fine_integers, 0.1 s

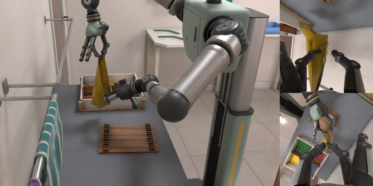R 521 -58 367, -16 23 -96, 82 57 1, 0, tips 0 -9 145, 23 89 140, 0 5 148, -23 89 140. L 504 -10 182, 77 -44 -47, 50 87 0, 27, tips 0 23 145, 23 -102 129, 0 -21 147, -23 -103 129. Base. Camera 552 1204 800, -15 -89 -44, -99 15 3
52082,-5805,36716,-13314,-25624,-1959,0,0,-892,14550,2303,8866,14028,0,532,14824,-2303,8864,14027,50429,-988,18212,5364,20019,-3214,2695,0,2328,14469,2303,-10225,12930,0,-2137,14651,-2303,-10256,12927,0,0,0

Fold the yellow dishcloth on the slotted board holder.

52082,-5798,36727,-13316,-25623,-1961,0,0,198,14057,2303,8928,13975,0,-1198,13962,-2303,8889,14046,51085,-1054,17851,5370,20028,-3221,2749,0,2319,14477,2303,-10257,12902,0,-2189,14681,-2303,-10170,12993,-3,0,-2
